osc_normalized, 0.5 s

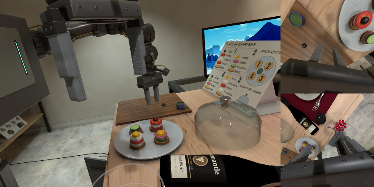R 431 -213 305, 0 0 -100, -64 -77 0, 110. L 515 274 79, -1 0 -100, -81 -58 1, 38. Base. Camera 464 -450 349, 0 95 -30, 99 -5 -15

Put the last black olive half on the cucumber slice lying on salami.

[0.000, 0.000, 0.000, 0.000, 0.000, 0.000, -1.00, 0.296, 0.439, -0.142, -0.002, -0.006, 0.000, 0.30, 0.000, 0.000, 0.000]
